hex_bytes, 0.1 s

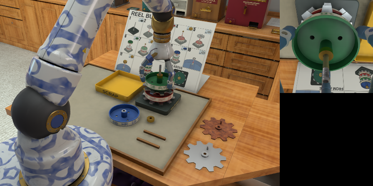R 78 458 846, 0 100 0, -52 0 85, 104, tips 0 -61 147, 52 29 147, -52 29 147. Base. Camera 572, 0 53 85, 100 -1 0

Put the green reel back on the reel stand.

8047FD8128008008005F88007D87FE83381E8007CA823800800800800
